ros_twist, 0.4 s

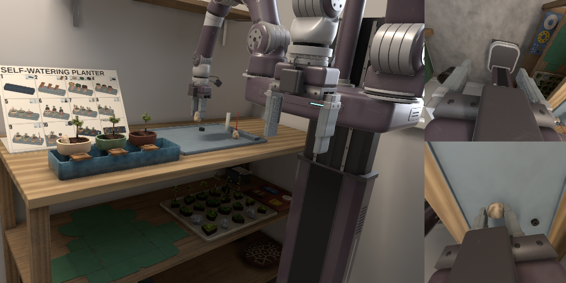R 21 -546 124, -1 0 -100, 3 -100 0, 35. L 377 167 252, 0 0 -100, 0 -100 0, 94. Base. Camera 842 469 380, -65 -71 -27, -76 65 10

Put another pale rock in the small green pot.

right_twist: {linear: {x: 0.263, y: 0.037, z: 0.079}, angular: {x: 0.00, y: 0.00, z: 0.00}}
right_gripper: {position: 0.032}
left_twist: {linear: {x: 0.001, y: 0.000, z: 0.000}, angular: {x: 0.00, y: 0.00, z: 0.00}}
left_gripper: {position: 0.094}
cmd_vel: {linear: {x: 0.000, y: 0.000}, angular: {z: 0.000}}
